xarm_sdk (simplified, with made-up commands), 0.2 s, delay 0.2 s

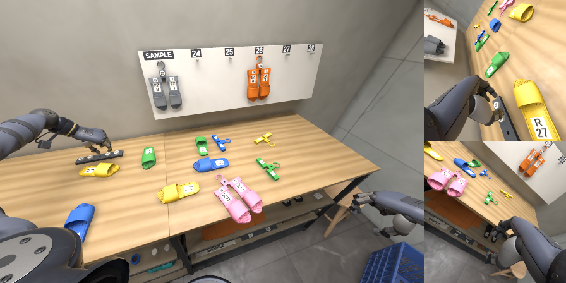R 420 -324 126, 1 2 -100, 82 57 2, 39, tips 15 20 124, 24 73 125, 6 74 125, -10 40 67, -21 39 59. L 419 666 83, 11 18 -98, -58 81 8, 17, tips 15 -25 125, 15 -69 125, 6 -44 74, -10 -40 66, -22 -39 60. Base. Head 19 40. Camera 131 28 542, 73 25 -64, 32 -95 0
right.set_servo_cartesian([419.9, -323.8, 126.3, 179.0, -0.7, 125.0])
right.set_gripper_position(341)
right.move_thumb(14.9, 20.0, 124.1)
right.move_index(23.7, 73.4, 125.1)
right.move_middle(6.2, 73.7, 125.1)
right.move_ring(-10.1, 40.1, 66.5)
right.move_little(-21.0, 39.5, 59.4)
left.set_servo_cartesian([419.5, 665.8, 82.8, 175.5, 11.2, -145.0])
left.set_gripper_position(149)
left.move_thumb(14.8, -24.6, 124.6)
left.move_index(15.0, -69.2, 125.3)
left.move_middle(6.3, -43.6, 74.2)
left.move_ring(-10.0, -40.1, 66.0)
left.move_little(-21.6, -38.9, 60.0)
base.move(0.0, 0.0, 0.0)
head.move(18.9, 39.9)

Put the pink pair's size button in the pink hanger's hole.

right.set_servo_cartesian([419.7, -323.9, 126.4, 179.0, -0.7, 125.0])
right.set_gripper_position(343)
right.move_thumb(15.0, 19.6, 124.0)
right.move_index(23.6, 73.5, 125.0)
right.move_middle(6.2, 73.1, 124.8)
right.move_ring(-10.3, 39.9, 66.2)
right.move_little(-20.9, 39.6, 58.8)
left.set_servo_cartesian([418.3, 688.2, 83.5, 177.8, 8.1, -119.8])
left.set_gripper_position(150)
left.move_thumb(14.8, -24.5, 124.6)
left.move_index(15.0, -69.4, 126.1)
left.move_middle(6.3, -43.5, 74.2)
left.move_ring(-10.1, -40.2, 66.0)
left.move_little(-21.4, -38.9, 60.1)
head.move(19.0, 39.9)
